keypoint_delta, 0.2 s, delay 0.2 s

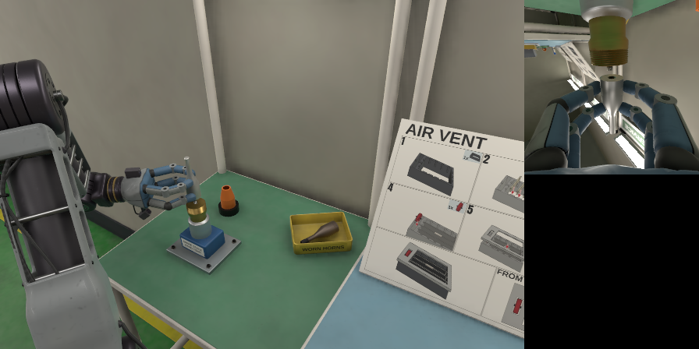R -194 487 703, 100 -1 1, -1 -2 100, 26, tips 18 -20 146, 18 22 146, -18 17 145, -18 -16 145. Camera 684, -3 55 83, 100 6 0

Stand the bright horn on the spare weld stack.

R501511497500500515501500486t500517493i500475489m500483493r500514495
